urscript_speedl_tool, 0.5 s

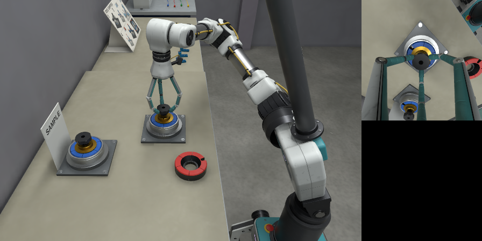R -63 589 828, -1 100 0, 23 0 -97, 44, tips 0 -30 198, 25 13 198, -24 12 198. Base. Camera 693, 0 62 79, 100 0 0

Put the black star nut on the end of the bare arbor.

speedl(in_tool([-0.003, -0.001, 0.000, -0.01, 0.00, 2.05]), a=5)
rq_move(213)
set_thumb([0.000, 0.000, 0.000])
set_index([0.000, 0.000, 0.000])
set_middle([0.000, 0.000, 0.000])
set_base([0.000, 0.000, 0.000])
